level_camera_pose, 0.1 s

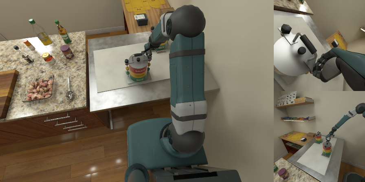R 91 703 658, 18 98 -9, -32 15 93, 15, tips 15 32 123, 23 60 124, 3 64 124. Base. Head -4 62. Camera 934, 0 88 47, 100 0 0
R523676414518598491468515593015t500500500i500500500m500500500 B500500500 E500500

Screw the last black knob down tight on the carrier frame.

R523676415510599487478515596000t505538480i498486495m502480491
